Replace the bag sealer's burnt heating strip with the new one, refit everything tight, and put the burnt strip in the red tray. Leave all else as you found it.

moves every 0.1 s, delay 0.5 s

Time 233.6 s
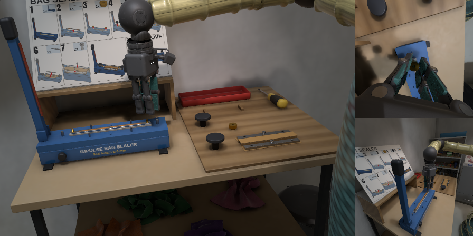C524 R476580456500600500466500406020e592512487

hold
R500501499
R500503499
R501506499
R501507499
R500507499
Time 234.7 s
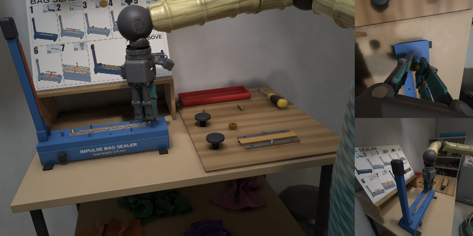C524 R476584456500600500473500404020e591514488

R500504500
R500502500
R500502501
Re501504501
R499502501
hold
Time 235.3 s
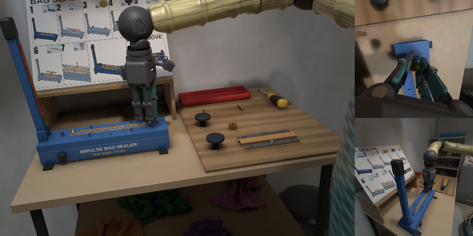C524 R476584456500600500474500403020e591514488

R499501499
hold
R500499498
R500499497
R501499497
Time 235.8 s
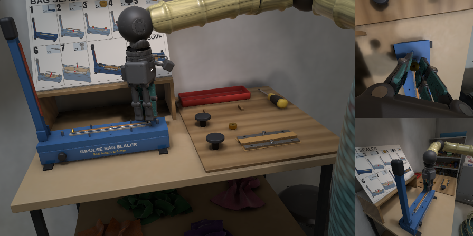C524 R476584456500600500474500403020e591514488

hold
R502499498
hold
R502499499
hold
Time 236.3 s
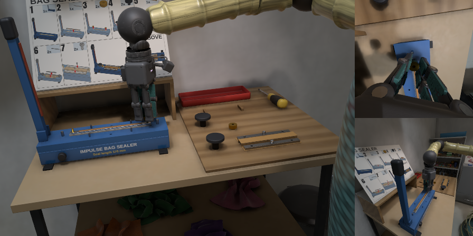C524 R476584456500600500474500403020e591514488

R502500500
R501500500
R500500500
hold
R500501499
R500502498
R500502498
